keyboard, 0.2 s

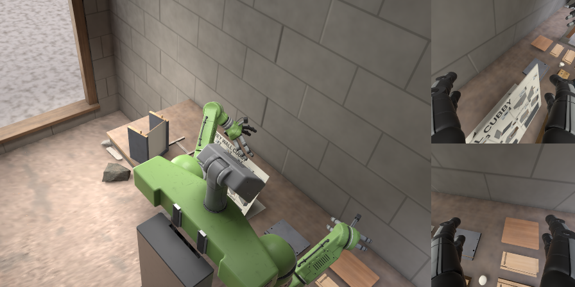R 644 1261 889, 44 71 56, 79 0 -62, 126, tips 18 -81 143, 18 81 143, -18 81 143, -18 -80 143. L 268 1203 1319, 76 64 -12, -16 0 -99, 126, tips 18 85 139, 18 -85 140, -18 -85 140, -18 85 140. Base. Camera 2340, 6 67 74, 100 -8 0

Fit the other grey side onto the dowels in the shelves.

R> d1 L> d15 r2 s16 e1 j1
